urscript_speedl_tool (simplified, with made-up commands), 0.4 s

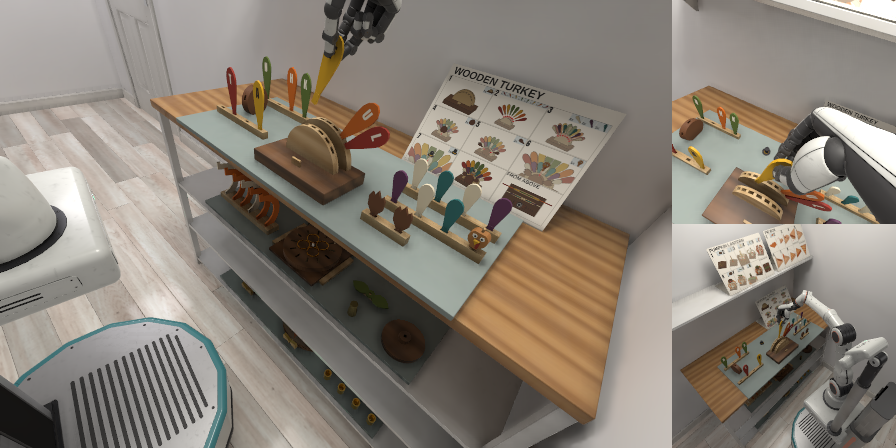R 13 126 703, -27 94 21, 63 1 77, 1, tips 21 54 176, 29 76 177, 5 77 177, -14 57 94, -31 56 85. Base. Camera 1297, 8 65 76, 99 -12 0

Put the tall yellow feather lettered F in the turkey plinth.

speedl(in_tool([-0.172, 0.043, -0.038, -0.18, 0.11, 0.02]), a=5)
rq_move(255)
set_thumb([0.000, 0.000, 0.000])
set_index([0.000, 0.000, 0.000])
set_middle([0.000, 0.000, 0.000])
set_ring([0.000, 0.000, 0.000])
set_little([0.000, 0.000, 0.000])
set_base([0.000, 0.000, 0.000])
